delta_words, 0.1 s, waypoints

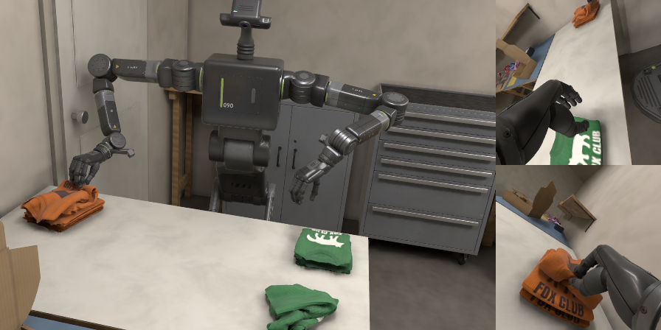R -532 742 1578, -25 79 -56, -33 -61 -72, 0, tips 19 34 125, 20 50 125, 7 47 126, -13 47 122, -28 49 109. L 230 686 1464, 1 100 0, 96 -1 29, 40, tips 15 -19 125, 21 -74 126, 4 -75 125, -13 -75 122, -28 -76 110. Base. Camera 1590, 3 37 93, 100 -7 0

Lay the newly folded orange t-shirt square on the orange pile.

R right 10 down 12 away 22 tipnear 2 tipleft 1 open 1t500535484i499480491m499489494r500500500l500500500 L near 1 cw 1 close 1t500500500i500499500m500500500r501500500l500500500 B501500500
